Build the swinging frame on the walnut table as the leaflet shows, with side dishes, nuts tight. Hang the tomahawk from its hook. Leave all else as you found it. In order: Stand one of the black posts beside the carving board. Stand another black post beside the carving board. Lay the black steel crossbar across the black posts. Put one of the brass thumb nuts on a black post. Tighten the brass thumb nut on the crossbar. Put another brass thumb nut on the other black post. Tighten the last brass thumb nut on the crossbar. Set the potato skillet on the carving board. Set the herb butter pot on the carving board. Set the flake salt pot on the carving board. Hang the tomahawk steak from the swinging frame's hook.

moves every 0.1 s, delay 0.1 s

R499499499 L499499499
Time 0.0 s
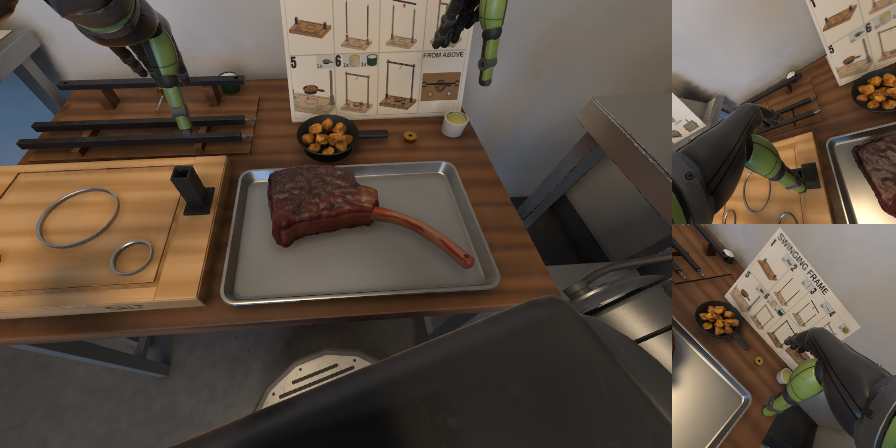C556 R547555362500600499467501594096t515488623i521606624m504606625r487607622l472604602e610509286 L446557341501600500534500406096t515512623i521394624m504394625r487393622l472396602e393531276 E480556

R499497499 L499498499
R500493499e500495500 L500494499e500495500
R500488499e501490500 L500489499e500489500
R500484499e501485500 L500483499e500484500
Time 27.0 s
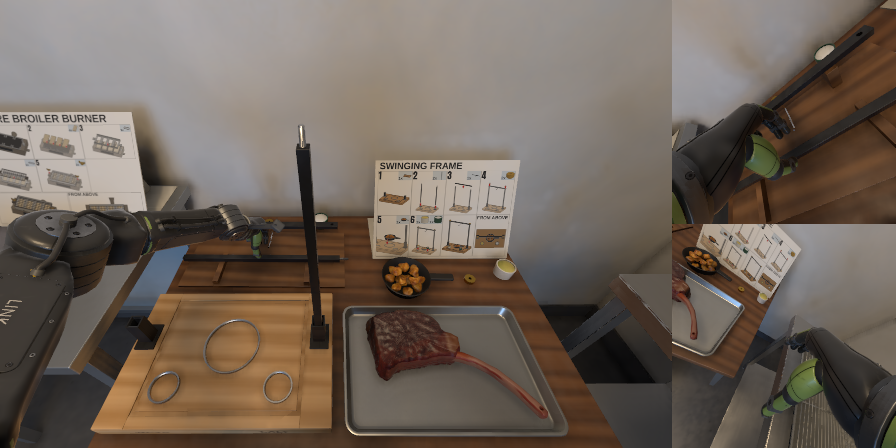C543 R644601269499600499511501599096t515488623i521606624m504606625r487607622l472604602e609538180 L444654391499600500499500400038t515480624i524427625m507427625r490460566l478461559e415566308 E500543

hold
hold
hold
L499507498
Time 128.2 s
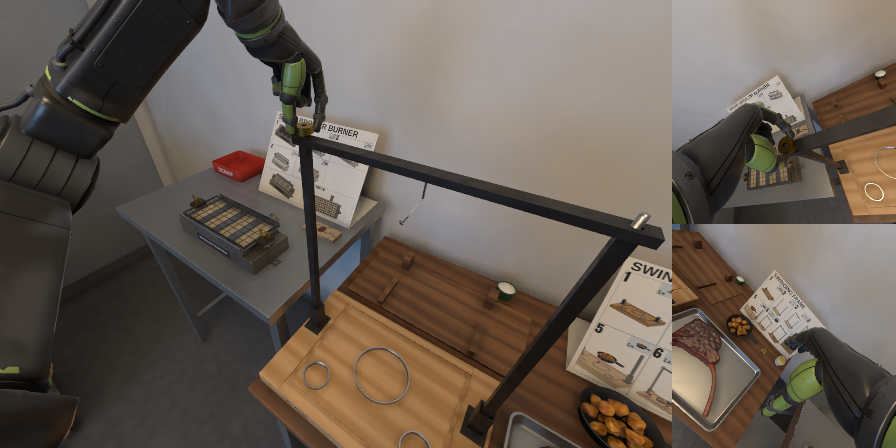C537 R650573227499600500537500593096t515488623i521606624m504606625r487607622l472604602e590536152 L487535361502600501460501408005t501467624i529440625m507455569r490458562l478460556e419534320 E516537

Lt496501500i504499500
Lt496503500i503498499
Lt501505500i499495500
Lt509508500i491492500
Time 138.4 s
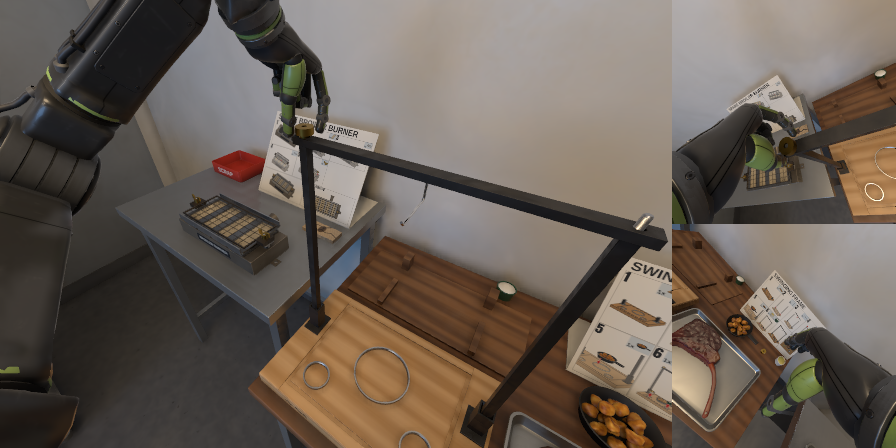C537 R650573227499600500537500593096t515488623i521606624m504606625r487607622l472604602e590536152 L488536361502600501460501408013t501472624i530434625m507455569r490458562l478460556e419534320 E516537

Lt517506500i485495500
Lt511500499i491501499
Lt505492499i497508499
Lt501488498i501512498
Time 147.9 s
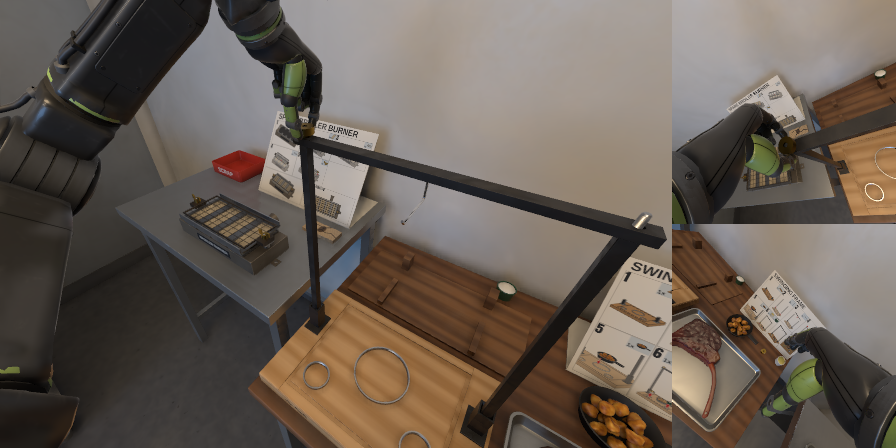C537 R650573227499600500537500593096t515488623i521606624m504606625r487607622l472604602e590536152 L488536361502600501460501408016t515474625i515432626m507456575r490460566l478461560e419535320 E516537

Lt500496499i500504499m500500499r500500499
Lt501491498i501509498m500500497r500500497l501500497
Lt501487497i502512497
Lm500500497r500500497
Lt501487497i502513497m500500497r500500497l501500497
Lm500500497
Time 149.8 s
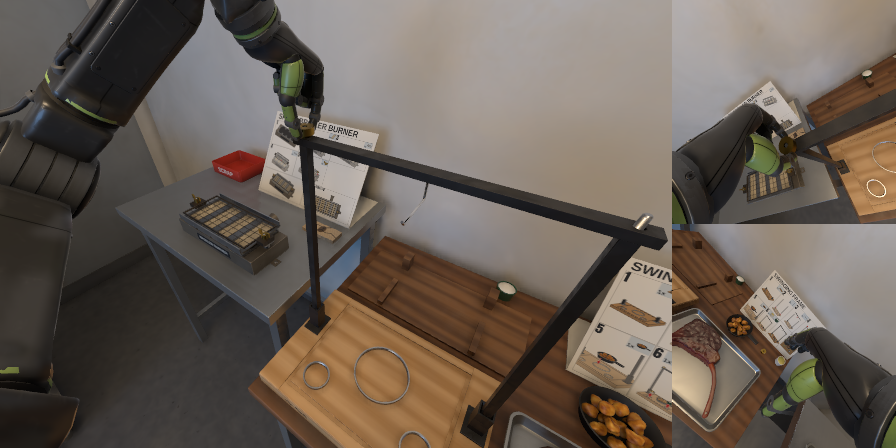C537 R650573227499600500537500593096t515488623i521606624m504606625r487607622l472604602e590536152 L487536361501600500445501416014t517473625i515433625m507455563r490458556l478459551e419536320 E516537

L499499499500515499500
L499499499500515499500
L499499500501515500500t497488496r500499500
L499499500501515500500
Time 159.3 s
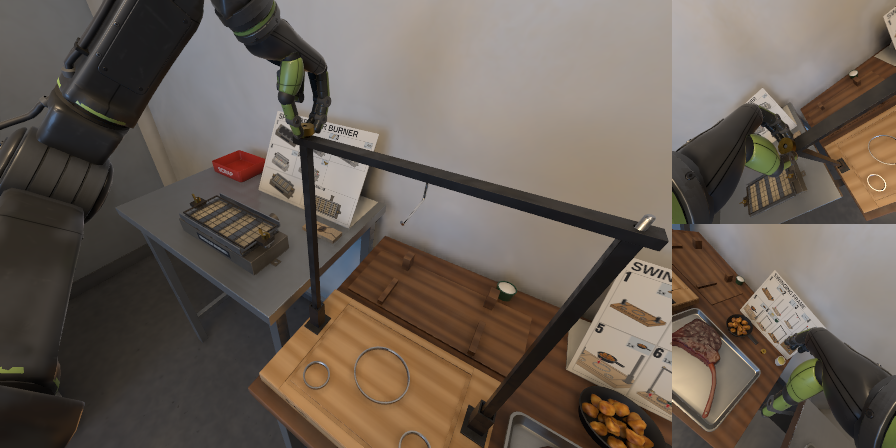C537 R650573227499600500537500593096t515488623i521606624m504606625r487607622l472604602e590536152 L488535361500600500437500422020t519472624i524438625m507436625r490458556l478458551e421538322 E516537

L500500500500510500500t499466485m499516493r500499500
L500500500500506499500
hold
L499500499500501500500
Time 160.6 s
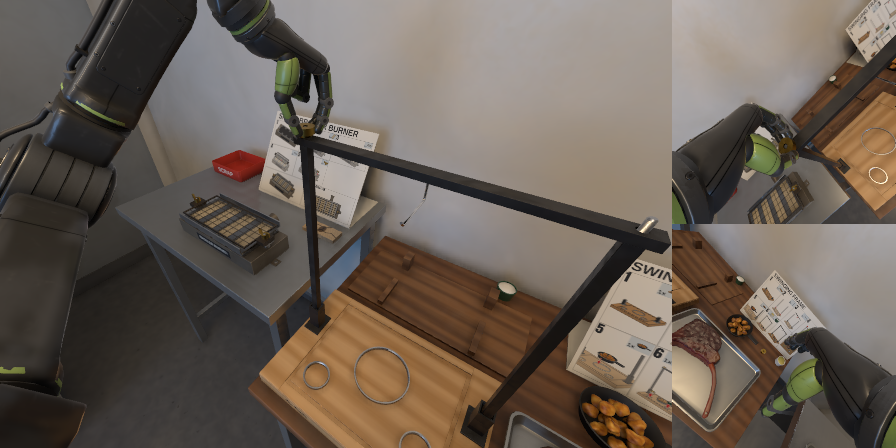C537 R650573227499600500537500593096t515488623i521606624m504606625r487607622l472604602e590536152 L488535361500600500423500436019t520471624i525438625m506436625r490457556l478458551e421540322 E516537

hold
L499500499499505500500
L499500499499509500500
L499500499500507500500t493466485i496516494
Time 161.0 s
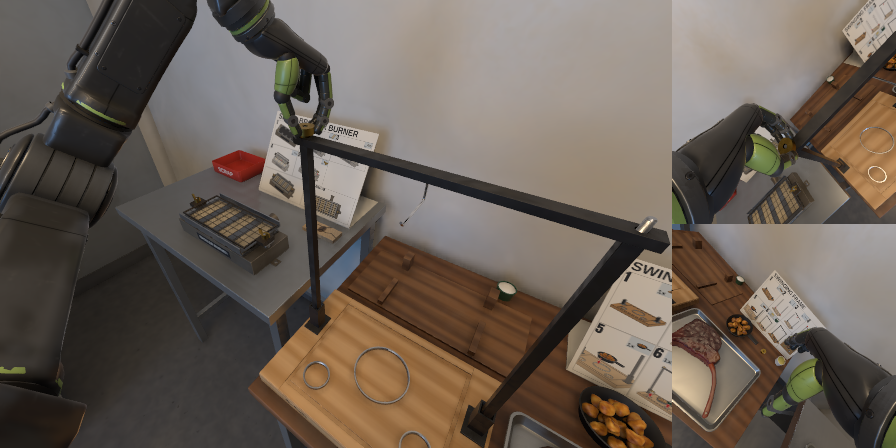C537 R650573227499600500537500593096t515488623i521606624m504606625r487607622l472604602e590536152 L488535360500600499420500440019t519471624i525439625m506436625r490457556l478458551e421540322 E516537

hold
hold
Lt496482495i499508498m500509497
Lt501500500i501500500m500501500
L499499500t500502500i501498500m500498500
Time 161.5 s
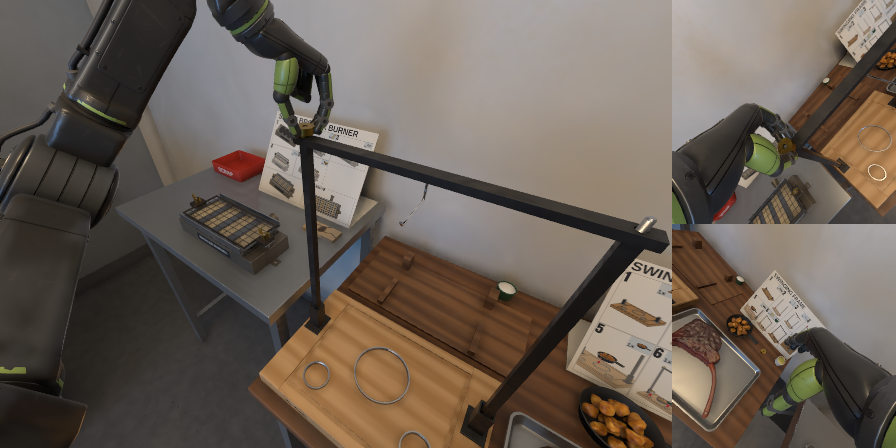C537 R650573227499600500537500593096t515488623i521606624m504606625r487607622l472604602e590536152 L488535360500600500419500442022t520473624i525438625m505436625r490457556l478458551e421540322 E516537

Lt500503500i500496500m500496500
Lt498509500i500488500m500489500r500501502l500501501
Lt497510500i499489500m501488500r500502504l500502504
Lt497506500m501493500r500501503l500501503
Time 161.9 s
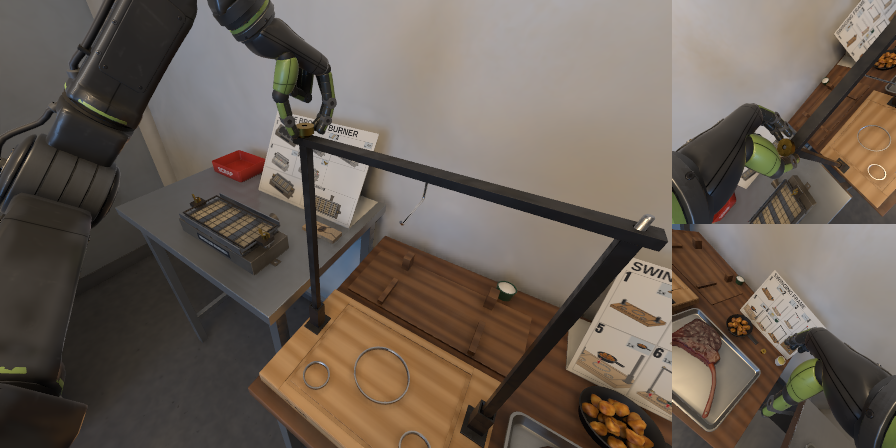C537 R650573227499600500537500593096t515488623i521606624m504606625r487607622l472604602e590536152 L488535360500600500418500442039t518481624i525428625m506425625r490458558l478459553e422540322 E516537

Lt497501500i499497500m501499500r500501506l501501505
Ll501501504
Lr500501505l501501504
Lr500500502
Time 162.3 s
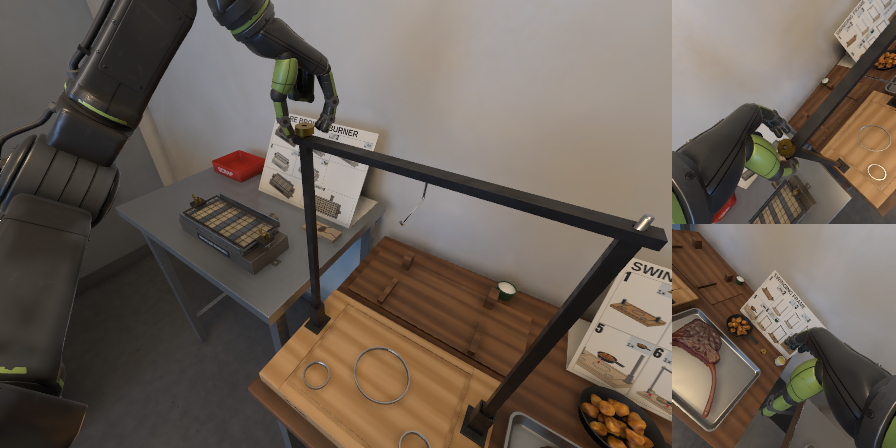C537 R650573227499600500537500593096t515488623i521606624m504606625r487607622l472604602e590536152 L488535360500600500418500442042t515482624i524425625m507424625r490460564l479461558e422540322 E516537

Lr500500502
Ll500500501
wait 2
Rm500499500
Ri498500500m500485500r500492501l500499501
Ri496500500m500453485r500462496l502480507
Ri495500500m501445465r502437471l505448498
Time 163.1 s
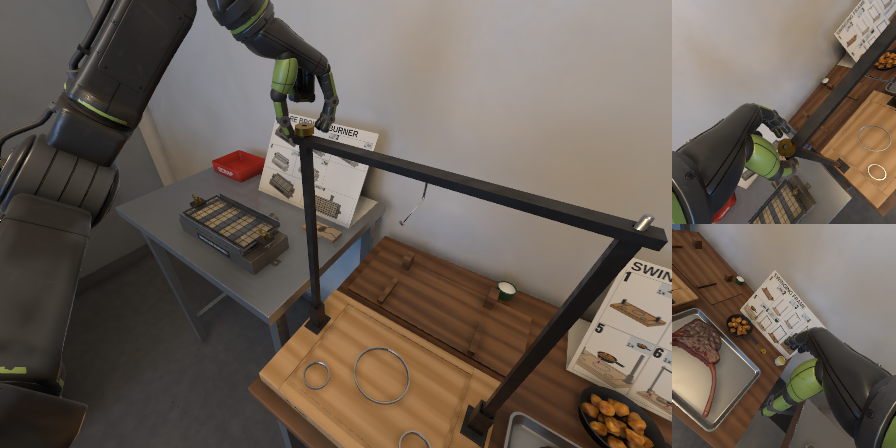C537 R650573227499600500537500593096t515488623i520606624m504596625r487601622l472603603e590536152 L488535360500600500418500442042t515482624i524425625m507424625r490460566l478461560e422540322 E516537

Rm502459453r502447450l507438471
Ri498500500m502483465r502474452l505459452
Rm501495483r501496473l502486462
Rl500500483
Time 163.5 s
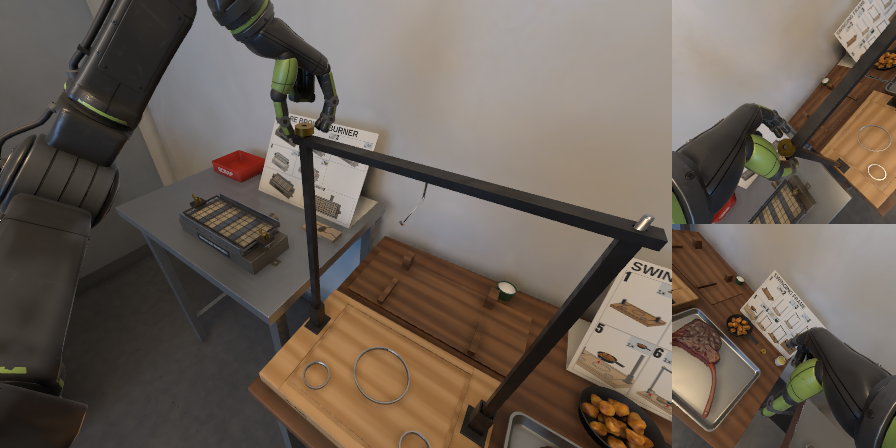C537 R650573227499600500537500593072t515488623i516605624m506545577r490540572l479538569e590536152 L488535360500600500418500442042t515482624i524425625m507424625r490460566l478461560e422540322 E516537

Rl500501496
R502509505500502500500t500511501i500489501m500500499r500500499l501501498 L495490498501498499500
R509526516500504500500r500500499 L489474495502496499500e497484495
R514539523500506500500t500514501i500487501 L477471489503492498500e485484490
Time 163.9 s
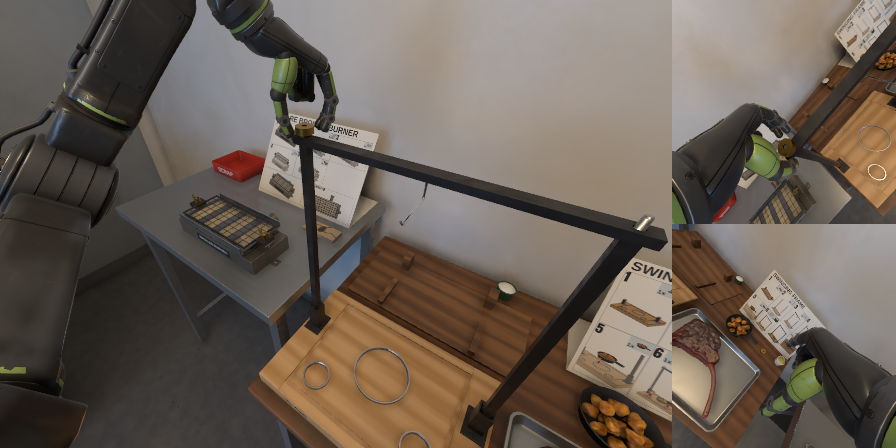C537 R651576229499600500539500592062t515494624i515598625m506544575r490540567l479539560e593536153 L487532360501600501419501441042t515482624i524425625m507424625r490460566l478461560e421537321 E516537

R515543525500507500500t500512500i500487500 L464483483504488497500
R514543525500507499500t500513500i500487500 L456501478503488497500
R514542525500507499500t500512500i500489500 L454517477502490497500
R514543525500507499500t500510500i500492500m500500499r500500499l500500499 L457528478501492498500
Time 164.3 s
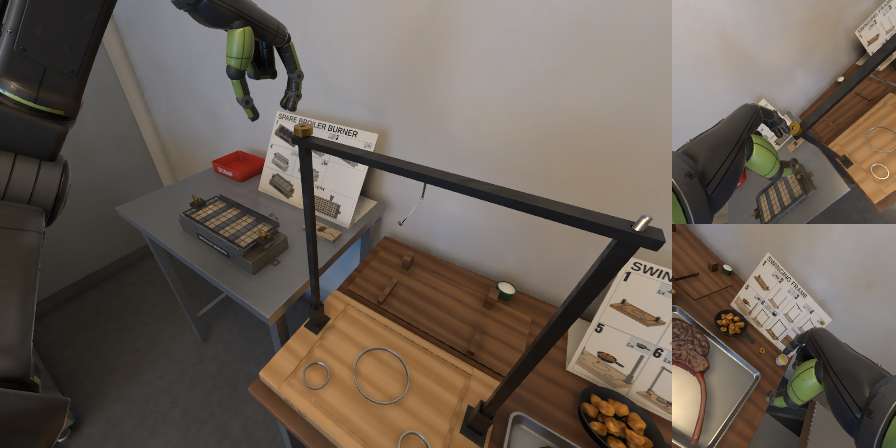C537 R657595239499600499547501588039t515509624i516582625m506544574r490540566l479539560e602537161 L472528353504600506430507429042t515482624i524425625m507424625r490460566l478461560e404540314 E516537

R515543526500508499500t500503500i500497500m500499500r500500499 L461533479499494499500
R516544526500508499500t500504499i500494499m500499500 L463534479499495499500
R517544525500508500500t501516497i501483497m500500498r500500498l500501498 L464534479499496498500
R516544525501508500500t500499500i500502500m500501500r500500501l500500501 L463534479498496499500
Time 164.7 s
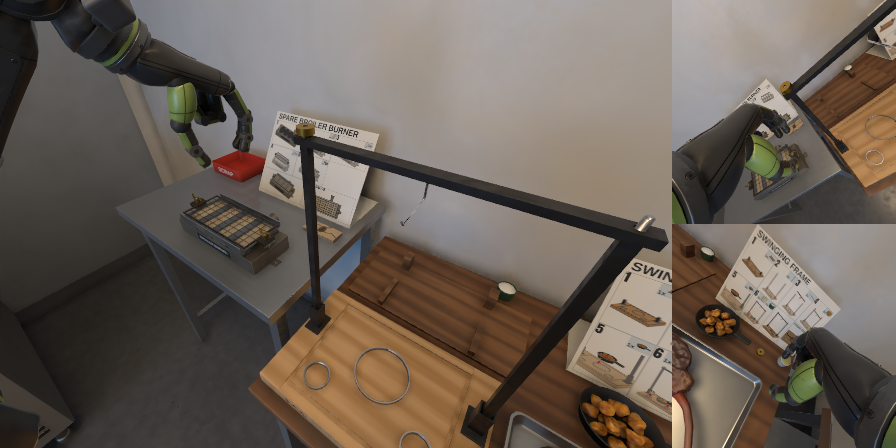C537 R664614250499600499557502582027t515517624i516575625m506543574r490540565l479539559e615539173 L456542344506600507437509423042t515482624i524425625m507424625r490460566l478461560e386551299 E516537

R516543525501508499500i499507501l500500501 L462534479498496499500
R515543525500508499500 L462533479498496499500
R516543525500508499500m500500501 L461532478498495499500
R517544525500508499500t500499500i500501500 L460530478497495499500e480492425
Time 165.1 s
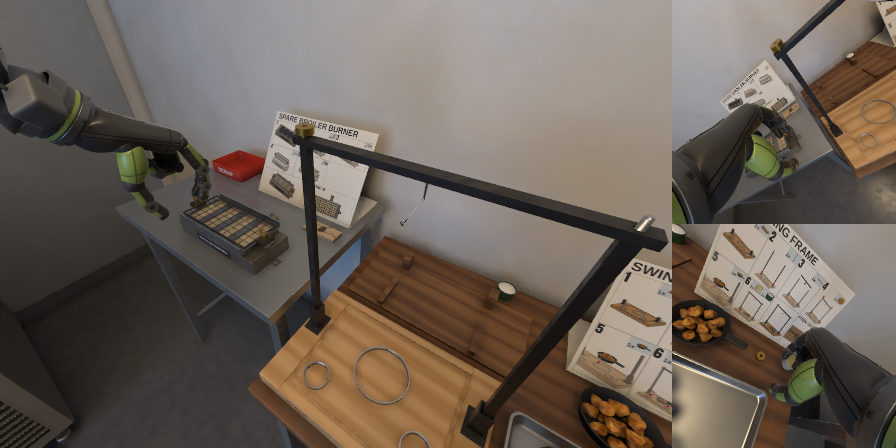C537 R672636262498600500567502575031t515515624i515578625m506544574r490540566l479539560e625548187 L438559334507600505443508418042t515482624i524425625m507424625r490460566l478461560e371553271 E516537

R517544525500508499500 L459528478497495499500e489494430
R516543525500508499500 L457525479497494499500
R516541524500508499500 L455522480497493500500
R514534520500507499500 L453519480497492501500
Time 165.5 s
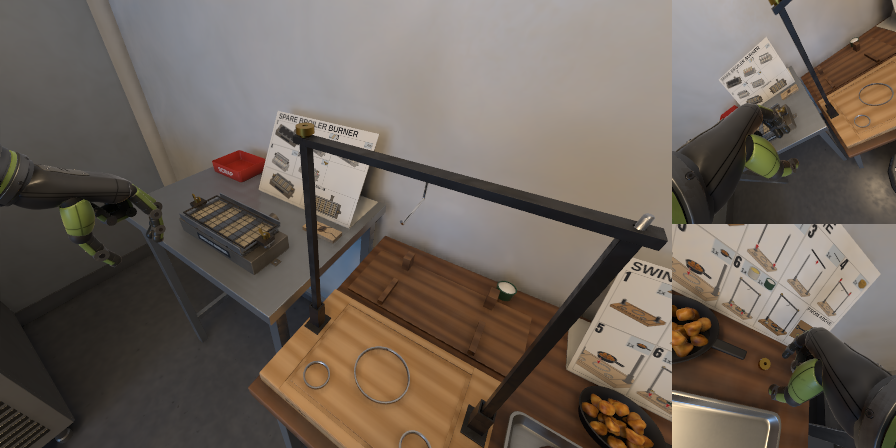C537 R678652271498600500573501568031t515515624i515578625m506544574r490540566l479539560e631561203 L422569326507600502449506414042t515482624i524425625m507424625r490460566l478461560e369550243 E516537

R510524515500505499500 L452518481497491501500
R506513509 L452519482498491501500
R503505503 L453522484498491502500
L455525485498491502500
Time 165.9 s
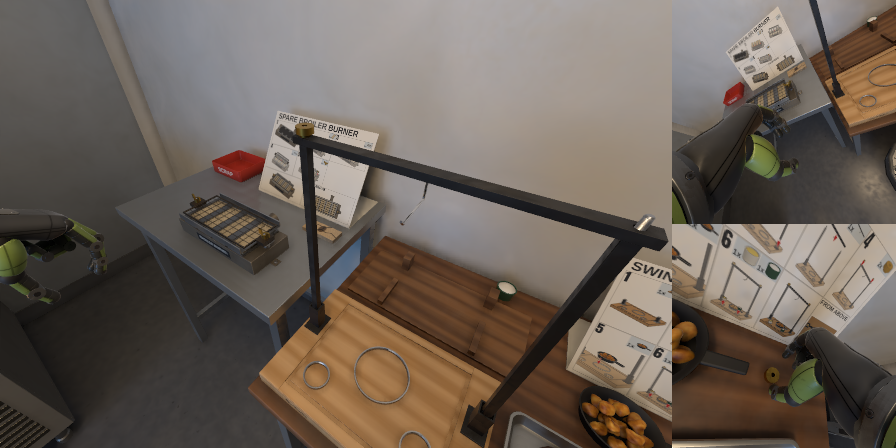C537 R681661276499600500577501564031t515515624i515578625m506544574r490540566l479539560e631567210 L402577317506600500461502408042t515482624i524425625m507424625r490460566l478461560e372551225 E516537

L457529486499491502500e509508475
L459532487500491502500
L461534488500492503500
L461535489499493503500
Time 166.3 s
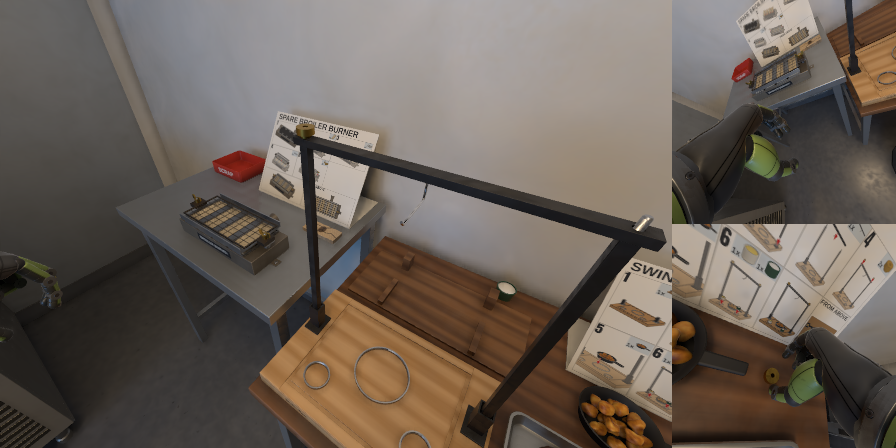C537 R682662276499600500577501564031t515515624i515578625m506544574r490540566l479539560e631567210 L384590312504600499473500404042t515482624i524425625m507424625r490460566l478461560e376554215 E516537

L462536489500493502500
L471529491500494502500
L486514496
hold
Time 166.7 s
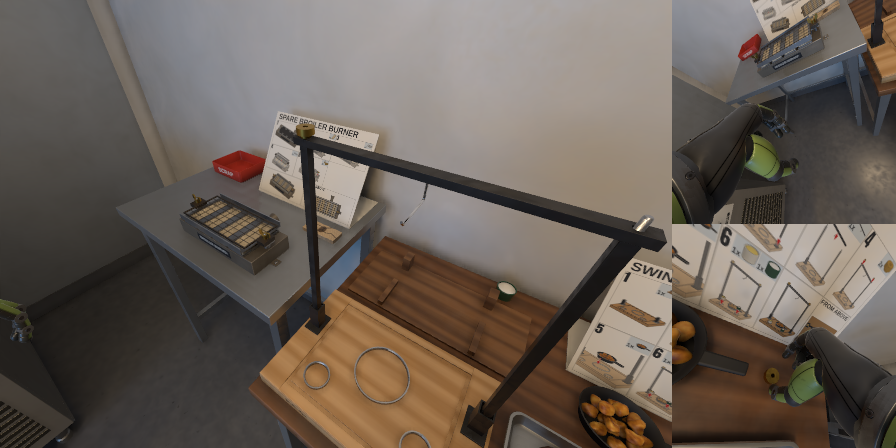C537 R682662276499600500577501564031t515515624i515578625m506544574r490540566l479539560e631567210 L370604307501600499482499402042t515482624i524425625m507424625r490460566l478461560e378557212 E516537

hold
hold
hold
hold
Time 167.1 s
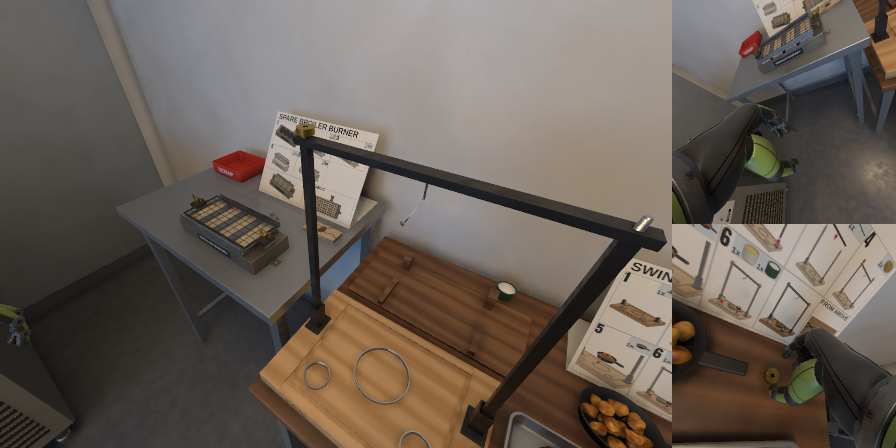C537 R682662276499600500577501564031t515515624i515578625m506544574r490540566l479539560e631567210 L370604307500600499482499402042t515482624i524425625m507424625r490460566l478461560e378556212 E516537

L501499501
hold
L500500502
hold
hold
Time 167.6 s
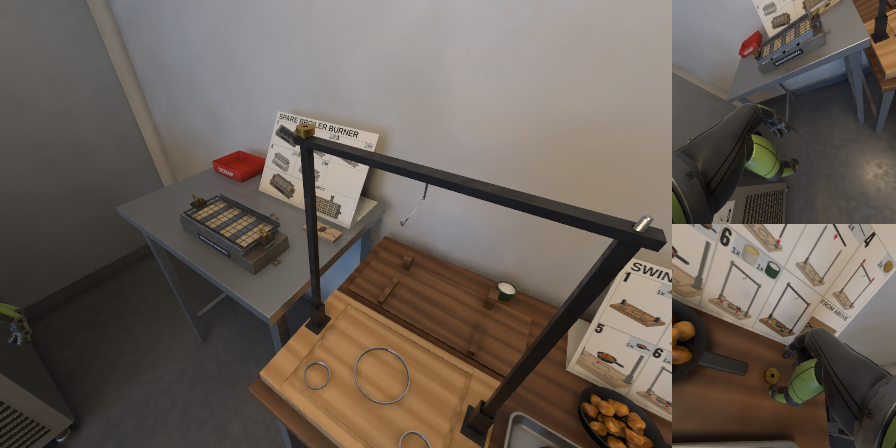C537 R682662276499600500577501564031t515515624i515578625m506544574r490540566l479539560e631567210 L370604308500600499482499402042t515482624i524425625m507424625r490460566l478461560e378556212 E516537

E498500
E484501
L500499500 E457504
E423507
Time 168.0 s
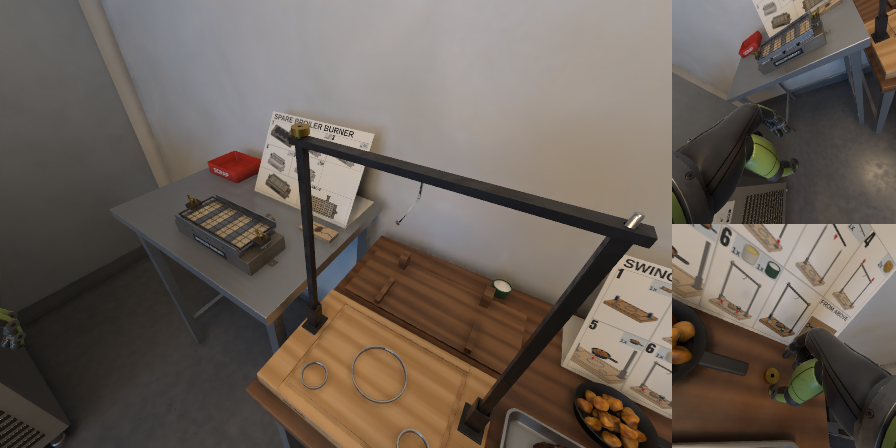C537 R679662287499600500573501568031t515515624i515578625m506544574r490540566l479539560e632567218 L366604300500600499488499401042t515482624i524425625m507424625r490460566l478461560e379556205 E512537

E392510
E369512
E358514
E360514
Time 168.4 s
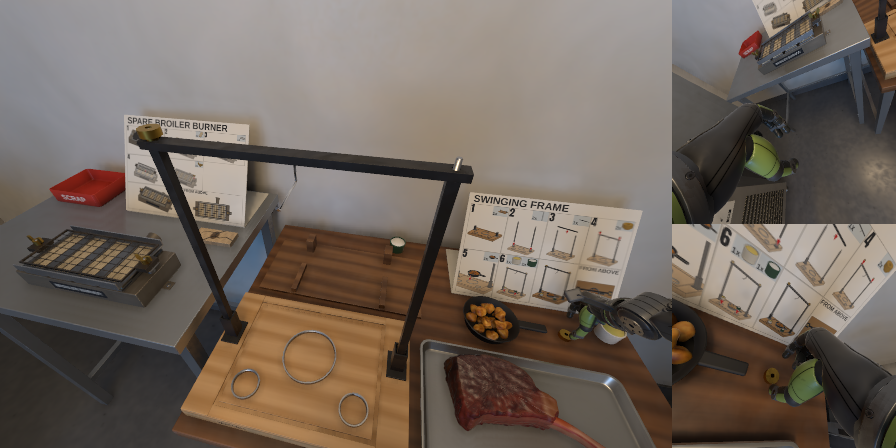C540 R628661368500600499531501595031t515515624i515578625m506544574r490540566l479539560e621566285 L348603226501600499538499407042t515482624i524425625m507424625r490460566l478461560e406555150 E483540

E375512
E403509
E438506
hold
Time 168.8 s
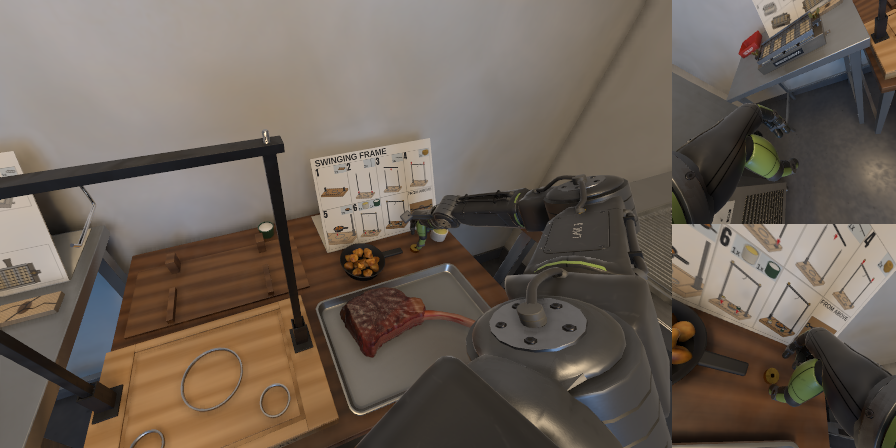C543 R552660411500600499485501599031t515515624i515578625m506544574r490540566l479539560e583565334 L366602159501600500575499434042t515482624i524425625m507424625r490460566l478461560e452554117 E456543

hold
hold
hold
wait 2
R501508499500501500500
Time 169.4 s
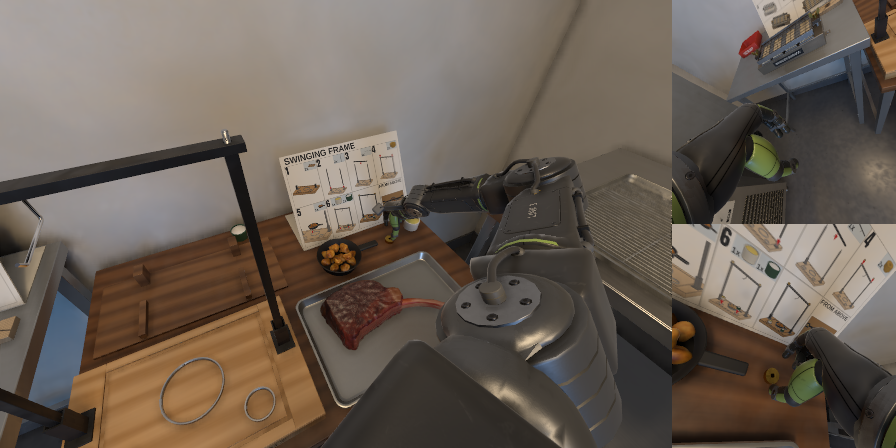C543 R544660413500600499481501598031t515515624i515578625m506544574r490540566l479539560e579565338 L369602154501600500578499438042t515482624i524425625m507424625r490460566l478461560e457554115 E454543

R503516499499501499500
R503519499499501499500
R502518500
R500515500
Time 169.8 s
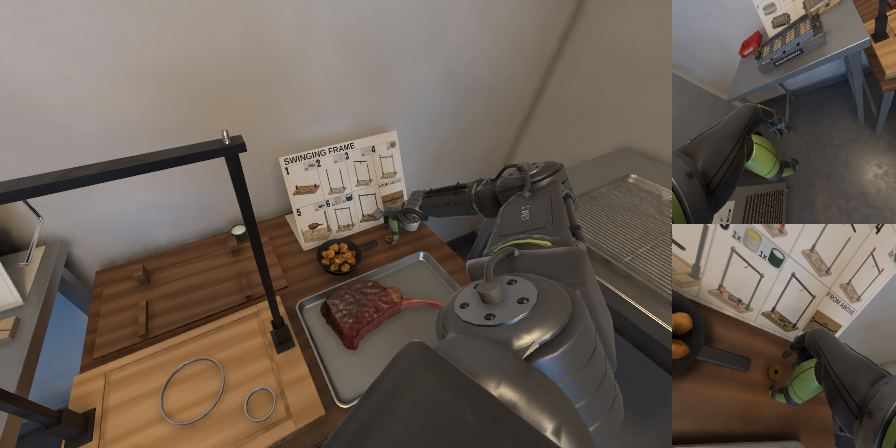C543 R546666413501600498482502598031t515515624i515578625m506544574r490540566l479539560e576569339 L369602154501600500578499438042t515482624i524425625m507424625r490460566l478461560e457554115 E454543

R500511500
hold
R500501500
hold
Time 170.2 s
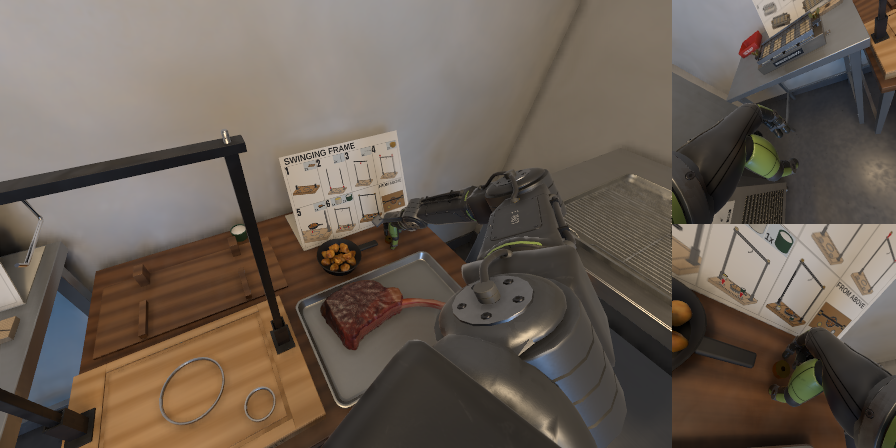C543 R546670413501600498482502598031t515515624i515578625m506544574r490540566l479539560e574571339 L369602154501600500578499438042t515482624i524425625m507424625r490460566l478461560e457554115 E454543

hold
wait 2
R499499501
hold
hold
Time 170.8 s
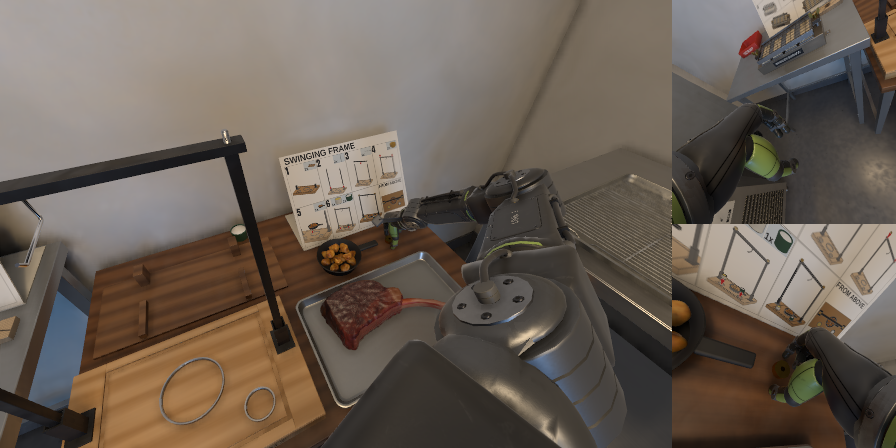C543 R546670413501600498482502598031t515515624i515578625m506544574r490540566l479539560e574571339 L369602154501600500578499438042t515482624i524425625m507424625r490460566l478461560e457554115 E454543

hold
Rt500512500i500488500
hold
Rt500512500i500488500
Rt500502499i500497499m500500499r500500499
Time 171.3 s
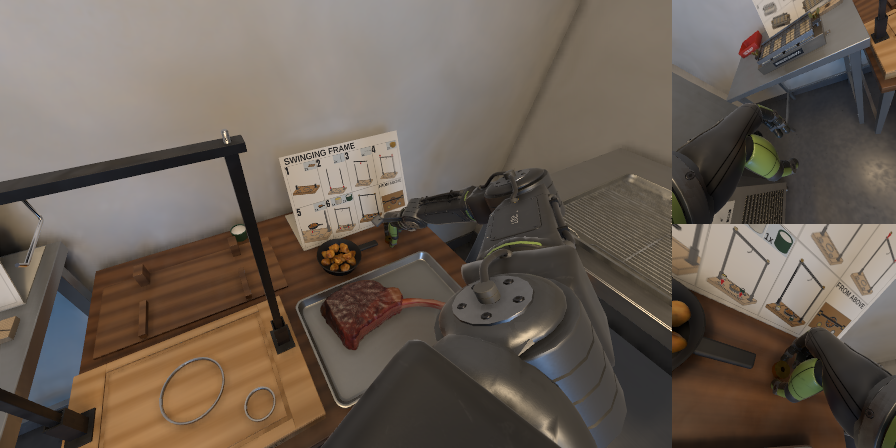C543 R546670413501600498482502598015t515526625i515568626m506544574r490540566l479539560e574571339 L369602154501600500578499438042t515482624i524425625m507424625r490460566l478461560e457554115 E454543

Rt500505498i501493498m500500497r500500498l500500498
R500500500t501510497i502489497r500500497l501500497
Ri501490498m500500497r500500497
Rm500500497r500500497l501501497
